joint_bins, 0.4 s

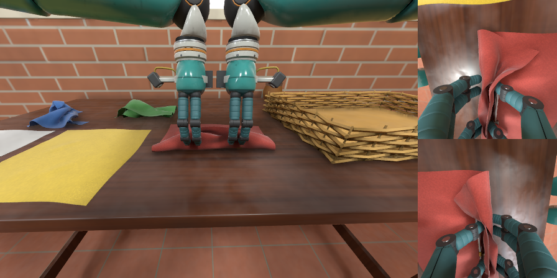R joints 95 42 -69 92 91 -93 -108, 467 -60 33, -18 1 -98, -98 4 18, 6, tips 0 -11 143, 12 12 146, -12 12 146. L joints 99 39 -73 89 -87 90 69, 468 34 33, -18 0 -98, 98 -4 -18, 18, tips 0 17 144, 12 -18 146, -12 -18 146. Torso joints 418. Base. Head 0 29. Camera 192 0 177, 88 0 -48, 0 -100 0

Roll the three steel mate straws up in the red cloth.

129 117 133 94 157 107 108 1 128 129 128 128 126 128 128 127 128 129 116 132 93 156 150 108 21 128 126 128 128 131 127 128 130 127 128 128 128 128 128 128
